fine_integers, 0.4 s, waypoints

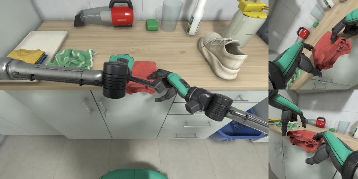R 446 -82 887, 26 65 -72, 85 20 48, 80, tips 15 -1 124, 24 94 126, 6 94 126, -10 40 66, -21 39 59. L 464 37 936, 30 15 -94, -95 17 -28, 96, tips 15 10 124, 24 -103 125, 7 -104 126, -10 -40 66, -22 -39 60. Base. Head 0 46. Camera 131 0 1292, 60 0 -80, 0 -100 0
44612,-8246,88663,-15465,-23051,-10977,7982,1480,-76,12444,2391,9410,12563,589,9402,12561,-984,4005,6588,-2147,3907,5934,46428,3749,93564,-18258,21240,-1176,9600,1470,952,12378,2405,-10275,12534,677,-10351,12574,-1009,-4005,6603,-2163,-3934,5951,0,0,0,11,8013

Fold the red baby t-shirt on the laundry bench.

44583,-8217,88510,-15472,-23052,-11046,7923,1491,15,12449,2382,9348,12559,689,9414,12559,-988,3996,6587,-2095,3889,5909,46628,3750,91564,-18393,21453,-857,9580,1479,973,12426,2404,-10453,12541,673,-10378,12571,-1004,-4085,6599,-2138,-3941,5949,24,-2,0,87,8003
